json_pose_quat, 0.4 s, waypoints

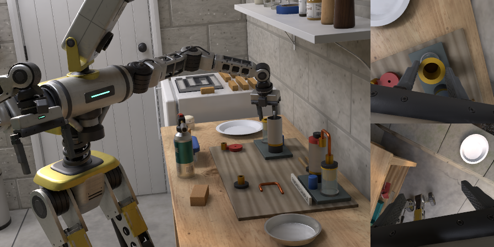R 339 -360 346, 22 -1 -97, -9 -100 -1, 110. L 241 749 133, -5 24 -97, 98 22 0, 50. Base. Camera 1368 -1006 772, -64 71 -29, 75 65 -8
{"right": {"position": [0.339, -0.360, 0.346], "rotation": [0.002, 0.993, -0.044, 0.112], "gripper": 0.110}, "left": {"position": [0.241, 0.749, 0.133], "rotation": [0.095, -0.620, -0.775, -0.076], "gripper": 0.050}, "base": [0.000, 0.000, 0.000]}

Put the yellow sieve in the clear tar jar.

{"left": {"position": [0.240, 0.749, 0.126], "gripper": 0.041}}
